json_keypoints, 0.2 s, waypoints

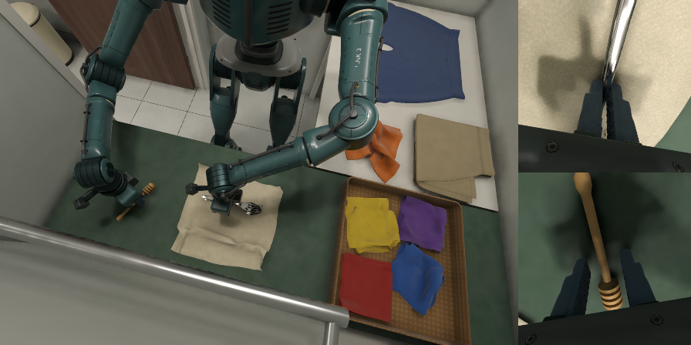R 511 -283 808, 1 0 -100, -48 -88 0, 32. L 474 -2 808, 0 1 -100, -100 6 0, 7. Base. Camera 638 89 1530, -36 -2 -93, -17 99 5
{"right": {"points": [509.6, -283.3, 927.7, 523.2, -260.3, 807.8, 498.1, -306.1, 807.6]}, "left": {"points": [473.9, -3.0, 928.3, 460.3, -1.4, 808.4, 487.0, -3.0, 808.3]}, "base": [0.0, 0.0, 0.000]}

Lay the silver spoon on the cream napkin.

{"right": {"points": [509.7, -283.5, 927.7, 523.1, -260.3, 807.8, 498.2, -306.1, 807.5]}, "left": {"points": [474.0, -3.0, 926.2, 463.6, -1.7, 806.2, 483.6, -2.8, 806.1]}, "base": [0.0, -0.1, 0.000]}
